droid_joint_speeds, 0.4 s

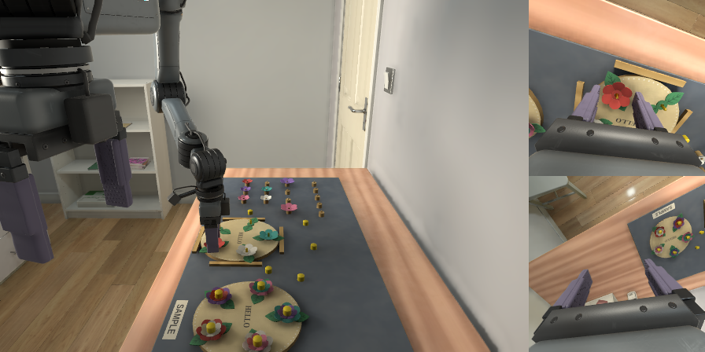R joints -24 102 9 126 -71 0 130, 326 -430 374, 0 0 -100, 0 100 0, 94. L joints -15 12 -46 95 11 -77 58, 216 53 40, 0 0 -100, -36 93 1, 58. Torso joints 747. Base. Camera 580 -662 530, -28 89 -37, 96 29 -1

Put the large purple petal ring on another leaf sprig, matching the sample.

[0.00, 0.00, 0.00, 0.00, 0.00, 0.00, 0.00, 0.00, 0.00, 0.02, -0.01, 0.05, 0.01, -0.04, 0.00, 0.38, 0.000, 0.000, 0.000, 0.000]
